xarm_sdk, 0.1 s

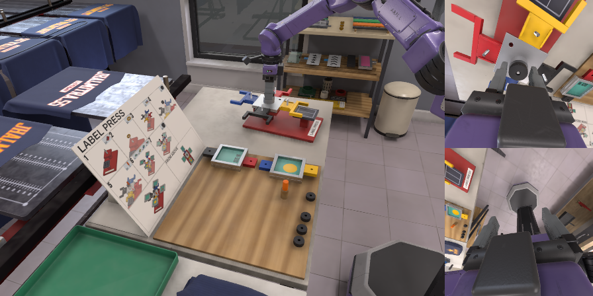R 359 11 389, 0 0 -100, 0 -100 0, 94. L 575 421 126, 0 0 -100, -85 53 0, 48. Base. Camera -416 963 693, 76 -27 -59, -35 -93 -4
right.set_servo_cartesian([358.8, 11.3, 389.3, -180.0, 0.1, 0.0])
right.set_gripper_position(850)
left.set_servo_cartesian([574.6, 420.5, 126.2, -179.9, -0.2, -122.0])
left.set_gripper_position(433)
base.move(0.0, 0.0, 0.0)

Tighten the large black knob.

right.set_servo_cartesian([358.5, 11.3, 389.4, -179.9, 0.1, 0.0])
left.set_servo_cartesian([574.6, 420.6, 127.1, -180.0, -0.3, -122.2])
base.move(-0.2, 0.0, 0.0)
